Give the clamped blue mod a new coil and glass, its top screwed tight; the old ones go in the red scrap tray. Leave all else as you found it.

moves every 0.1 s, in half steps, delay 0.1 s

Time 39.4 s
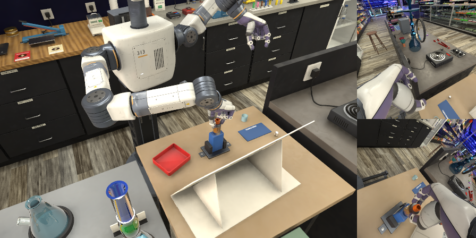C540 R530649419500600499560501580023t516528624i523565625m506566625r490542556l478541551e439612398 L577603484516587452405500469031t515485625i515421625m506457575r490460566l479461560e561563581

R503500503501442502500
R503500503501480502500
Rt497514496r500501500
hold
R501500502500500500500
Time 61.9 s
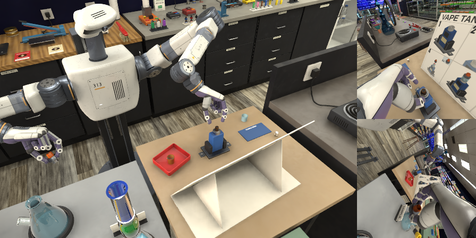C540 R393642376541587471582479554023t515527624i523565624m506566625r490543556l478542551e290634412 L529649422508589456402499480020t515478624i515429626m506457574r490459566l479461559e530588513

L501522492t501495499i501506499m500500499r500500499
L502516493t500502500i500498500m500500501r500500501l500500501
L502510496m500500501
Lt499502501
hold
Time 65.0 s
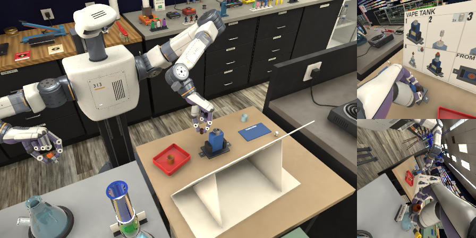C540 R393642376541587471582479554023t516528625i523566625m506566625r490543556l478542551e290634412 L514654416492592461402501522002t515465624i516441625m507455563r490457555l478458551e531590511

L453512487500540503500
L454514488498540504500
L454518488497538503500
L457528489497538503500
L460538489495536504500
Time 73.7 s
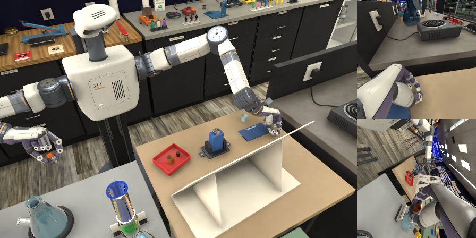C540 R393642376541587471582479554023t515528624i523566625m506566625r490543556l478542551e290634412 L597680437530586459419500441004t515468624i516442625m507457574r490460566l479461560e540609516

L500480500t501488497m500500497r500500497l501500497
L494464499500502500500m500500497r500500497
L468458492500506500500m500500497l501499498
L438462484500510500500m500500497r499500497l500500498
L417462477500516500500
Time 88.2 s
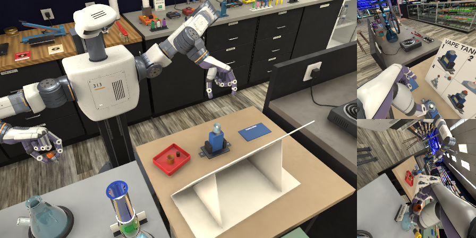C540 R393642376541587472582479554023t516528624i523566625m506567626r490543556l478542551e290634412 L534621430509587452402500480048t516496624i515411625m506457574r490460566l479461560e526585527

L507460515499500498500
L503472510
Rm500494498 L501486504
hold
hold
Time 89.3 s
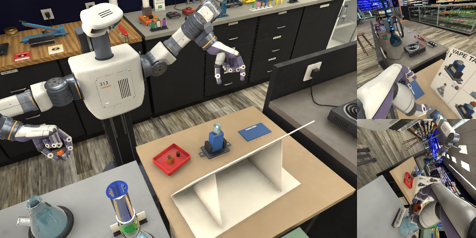C540 R403642380542586472581478555023t516528624i523566625m506566625r490543556l478542551e298634414 L545613439511587452402501479048t516496624i515411625m506457574r490460566l479461560e531584536

B505560512
B506560512
B506557511
B506549509
B505537507
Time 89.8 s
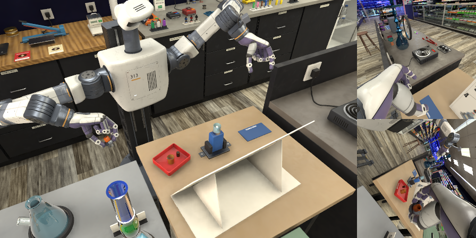C540 R437642393543587474579479558023t516528624i523566625m506566625r490543556l478542551e330634423 L577613458513587451403500475048t516496624i515411625m506457574r490460566l479461560e558584555

B503522504
B501508502
hold
hold
hold
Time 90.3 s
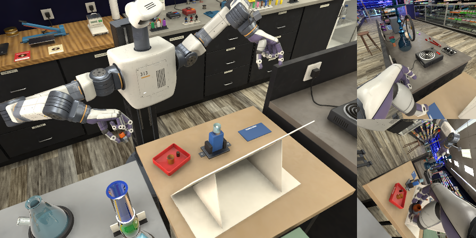C540 R446642397543587474578479559023t516528624i523566625m506566625r490543556l478542551e341634426 L584613463513587452403500474048t516496624i515411625m506457574r490460566l479461560e567584561

hold
hold
hold
hold
L500500500
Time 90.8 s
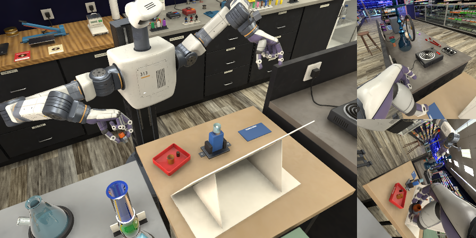C540 R446642397543587474578479559023t516528624i523566625m506566625r490543556l478542551e341634426 L585613463513587452403500474048t516496624i515411625m506457574r490460566l479461560e567584561

hold
hold
R518498506500496503500
R546496512499490511500
R578494519498482517500
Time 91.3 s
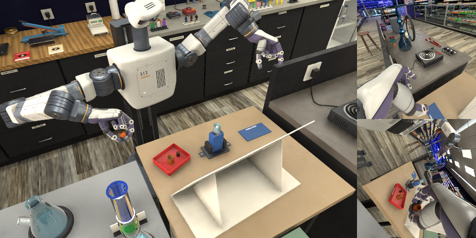C540 R448642397542587475577480560023t516528624i523566625m506566625r490543556l478542551e342634425 L584613463513587452403500474048t516496624i515411625m506457574r490460566l479461560e567584561

R600494524498476520500
R608492528499474521500e633494404
R609492530501474523500e642480418
R609490530501474523500
R609492530501474520500t500511498i499495499m500493497
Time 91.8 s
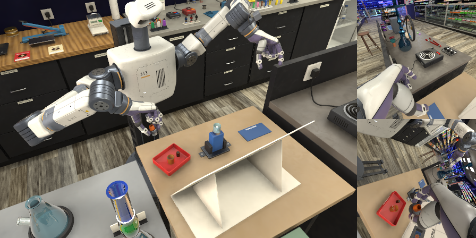C540 R474640404529594483564494576023t516528624i523566625m506566625r490543556l478542551e372634401 L585613463513587452404500474048t516496624i515411625m506457574r490460566l479461560e567584561

R611492528502472519500t500512497i499494499m500492497
R611492528504472520500t501514497m500491497e651466483
R609492530504472520500t501515496m500492497
R608492531504472517500
R608492531505472516500
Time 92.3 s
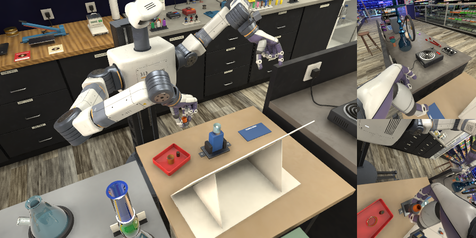C540 R502639412514599492544501590023t516528624i523566625m506566625r490543556l478542551e412626393 L585613463513587452404500474048t516496624i515411625m506457574r490460566l479461560e567584561

R606492529505472516500
R598494526504476515500e635470552
R586496523506478513500e616470560
R562502516505484509500
R536516509501490504500
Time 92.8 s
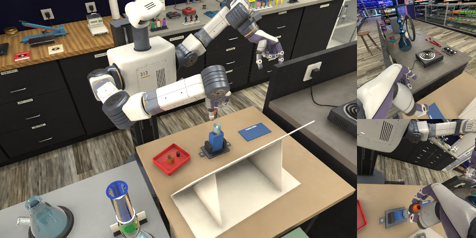C540 R527637419501600500522500598023t516528624i523566625m506566625r490543556l478542551e449619404 L585613463513587452404500474048t516496624i515411625m506457574r490460566l479461560e567584561

R515518503t500512497m500493498
R504510499500500500500t500509498i500496499m500494498
hold
hold
R500502500
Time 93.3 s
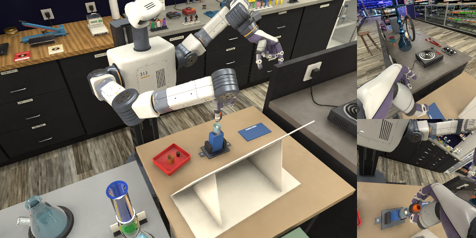C540 R530640419500600500519500598023t516527624i523566625m507566625r490543556l478542551e455620408 L585613463513587452403500474048t516496624i515411625m506457574r490460566l479461560e567584561

R500510500
R499520498500500497500
R499526498
R499528498500500497500
R500526500
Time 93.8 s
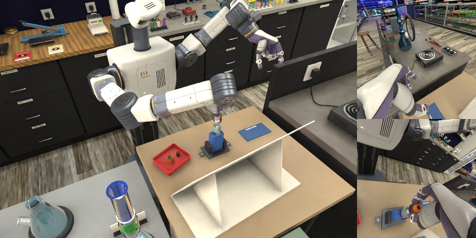C540 R530644419501600500519500598023t515527624i523566625m507566625r490543556l478542551e454622407 L585613463513587452403500474048t516496624i515411625m506457574r490460566l479461560e567584561

R500522500
R500518500
R500512500
Rt501511497
Ri499496499
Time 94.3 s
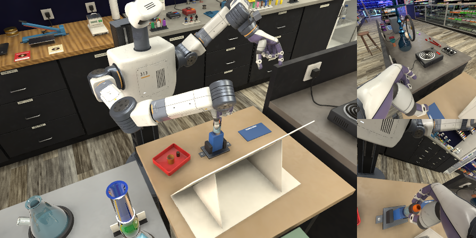C540 R530648419502600500519500598023t515527625i523565625m507565625r490543556l478542551e453626405 L585613463513587452403500474048t516496624i515411625m506457574r490460566l479461560e567584561

Rt501513497
Rt501515496i499495498m500493497
R500502500500502500500t501516496
R500502500500518500500
R500502500500542500500e457502476
R500502500500574500500
R500502500500598500500e412492461
R500502500502610499500
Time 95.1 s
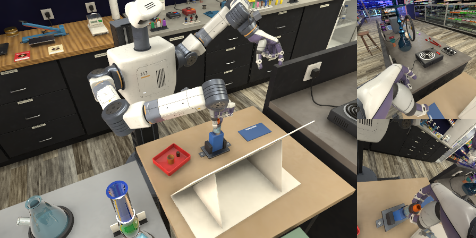C540 R530649419501600499547501588023t516528624i523565624m507565625r490543556l478542551e445626401 L585613463513587452403500474048t516496624i515411625m506457574r490460566l479461560e567584561

R501502502502610499500e420458480
R501502502500606497500e437436495
R501502502499602498500
R501502502500600500500e484426518
R501502502502600499500
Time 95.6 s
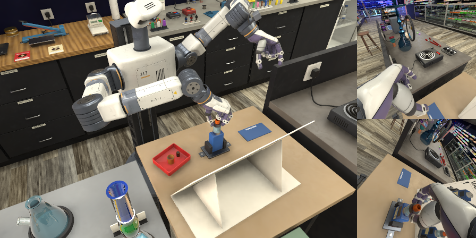C540 R530649419500600497599500512023t515528624i523566624m507566625r490543556l478542551e427614397 L585613463513587452403500474048t516496624i515411625m506457574r490460566l479461560e567584561

R501504502500602500500
R500504500500608500500e551432546
R502504499498614501500t503514496i499494499
R502502499498616501500
R502502499500616503500e591466568
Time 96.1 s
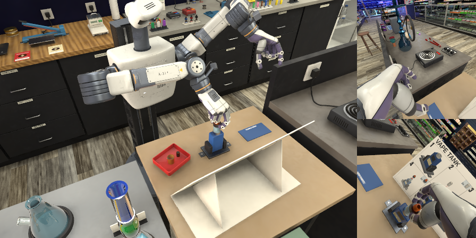C540 R530649419499600499568500427023t515528624i523566624m507566625r490543556l478542551e435596407 L585613463513587452403500474048t516496624i515411625m506457574r490460566l479461560e567584561

R502504499500616503500
R502502499498616501500e594510558
R500502500498616501500e593544541
R500504500500598503500
R500504500501556504500
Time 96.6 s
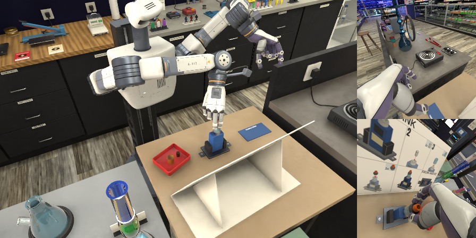C540 R530649419499600500472499404023t516528624i523566625m507566625r490543556l478542551e458596421 L585613463513587452403500474048t516496624i515411625m506457574r490460566l479461560e567584561

R498502501
R498502501501502502500
hold
Rt500509498i500496499m499496499
R498502501500500500500t500502500i500499500m500499500
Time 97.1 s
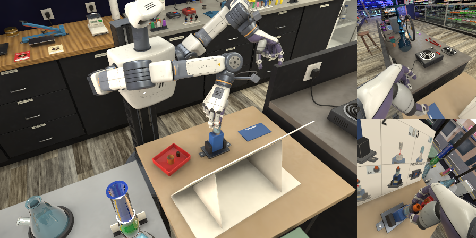C540 R530649419498600500449499414023t516528624i523566625m507566625r490543556l478542551e464599424 L585613463513587452403500474048t516496624i515411625m506457574r490460566l479461560e567584561

R498502501500498497500t500498500i500502500m500502500
Rt500496500i500504500m501504500
R498502501502490499500t500496500i500505500m500505500
R500502500500472500500
R500500500500448500500t500497500r500500503l500499503e464484478
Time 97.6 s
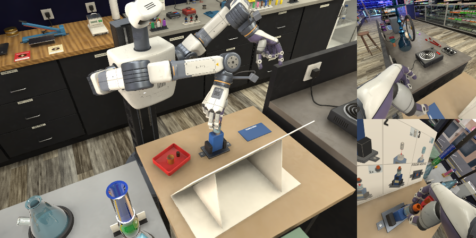C540 R530649419500600500454500411031t516524625i523570625m507570625r490543556l478542551e462599423 L585613463513587452403500474048t516496624i515411625m506457574r490460566l479461560e567584561

R500498500500420500500t499498500m500501500r500499504e440466474
R497498500500398500500r500498507l501498506
R497498500500390500500i500501500r500499504l500499503
R500500500502388499500r500500504l500500503
R502500499502388499500r500500502l500500502
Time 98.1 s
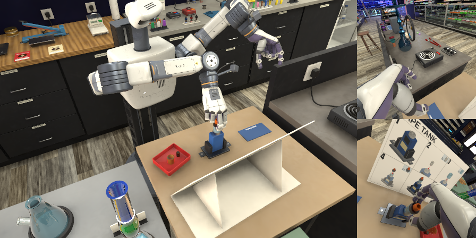C540 R530649419500600499533500406035t516521625i523572625m507572625r490541562l478540556e447595413 L585613463513586452403500474048t516496624i515411625m506457574r490460566l479461560e567584561

R500500500502390499500r500500502
R500498500500390500500r500500502e432552452
R499500498500394500500r500500502l501500501
R500500497502398499500
R500500497503400500500r500499501
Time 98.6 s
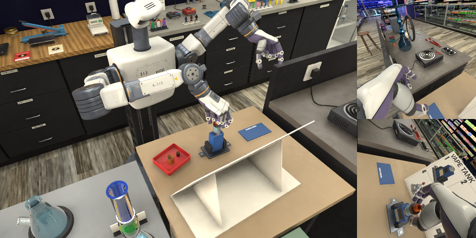C540 R530649419499600499597501474036t515521625i523572625m507572625r490541565l478540558e429607400 L585613463513586452403500474048t516496624i515411625m506457574r490460566l479461560e567584561

R502500499503402500500l500499501e507554487
R502500499503402500500
R500500500502398499500
R500502500502392499500e571542514
R502502499500388500500
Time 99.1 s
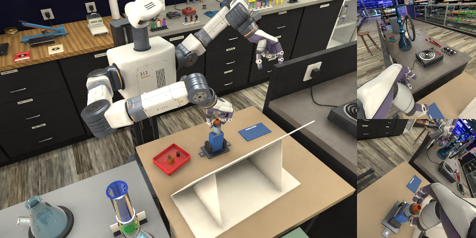C540 R530649419500600500580500560036t515521625i523572625m507572625r490540566l478539559e433622397 L585613463513587452403500474048t516496624i515411625m506457574r490460566l479461560e567584561

R503500500500388500500
R501500502500414500500e583498541
R500500503500458500500
hold
hold
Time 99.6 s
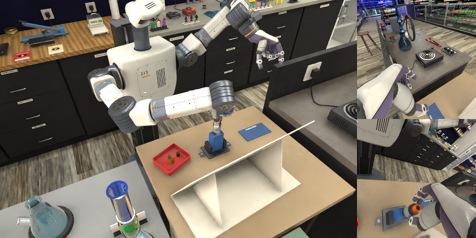C540 R530649419501600501523499597036t515521625i523572625m507572625r490540566l478539559e452625405 L585613463513587452403500474048t516496624i515411625m506457574r490460566l479461560e567584561

hold
hold
R503500500498502501500t500506500i500496500m499496500
R502500499
R500500497498504501500i500496500m500496500
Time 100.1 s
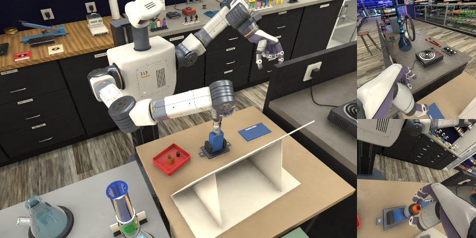C540 R530649419500600500524500597032t515524625i523571625m506570625r490540566l478539559e452624405 L585613463513587452403500474048t516496624i515411625m506457574r490460566l479461560e567584561

R502500499498506501500t500500499i500496500m500496500
R501500502498518501500i500496500m500496500
R500500500500534500500t500501499i500499500m500499500
R499500498500566500500t500508499m500499500r500500499e434494469
R499500498500596500500t501515497i500497499m500497498r500500497l501500497
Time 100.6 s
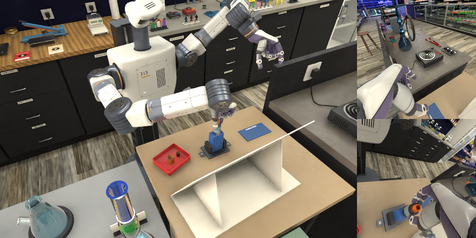C540 R531649419499600499542501591026t515524624i524566625m506566625r490540566l478539559e449625403 L585613463513587452403500474048t516496624i515411625m506457574r490460566l479461560e567584561

R498500501499608498500t502517496i499494498m500495497
R500498503500608497500i499493498m500494497r500500497e421454482
R500498503500606497500i499493498m500493498r500500497l501501497
R501498504499602498500e459422510
R503498503499600498500r500500497
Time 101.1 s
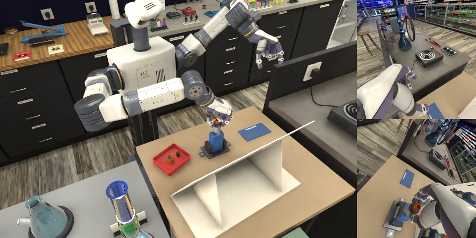C540 R530649419498600500598502518023t514528624i524566625m506566625r490540562l479539555e429615397 L585613463513587452403500474048t516496624i515411625m506457574r490460566l479461560e567584561

R503498503499598498500r500501497l500500498
R503500503499600498500e526426541
R503500503497608500500t504514496r500501497l500500498
R503498503497614500500
R504500502497614500500e583448567
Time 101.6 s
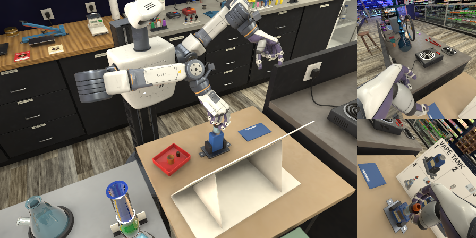C540 R530649419499600501574501433023t514528624i524566625m507565625r490541558l479540553e431596406 L584613463513587452403500474048t516496624i515411625m506457574r490460566l479461560e567584561

R503500500497614500500r500501499l500501499
R503498500496614501500
R506498501497614503500e594520552
R504498499498616501500r499501499l500501499e596560533
R503500500498598501500
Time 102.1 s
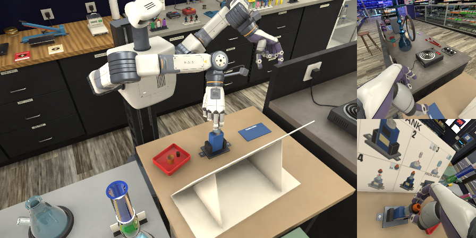C540 R530649419500600500481500402023t514528624i524566625m506565625r490542557l478541551e453591421 L585613463513587452403500474048t516496624i515411625m506457574r490460566l479461560e567584561

R502500499498556501500
Rt505515496r500501500
hold
hold
Rt503509498i499496499m500496498
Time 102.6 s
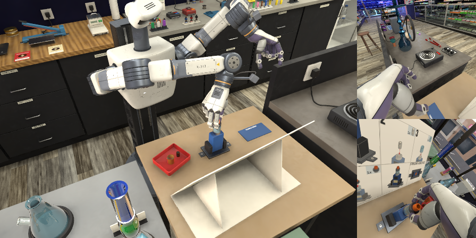C540 R530649419500600500449500414023t515528624i524566625m506565625r490543556l478542551e463598424 L585613463513587452403500474048t516496624i515411625m506457574r490460566l479461560e567584561

R503498497498498501500t500502500i500499500m500499500
Rt500498500i500502500m500502500
R502500499500494500500t500496500i500504500m500504500
R502500499501478502500i500504500m500504500
R500500500501458502500i500502500m500503500
R498500501500428500500t500498500i500501500m500503500r500498503l500499503
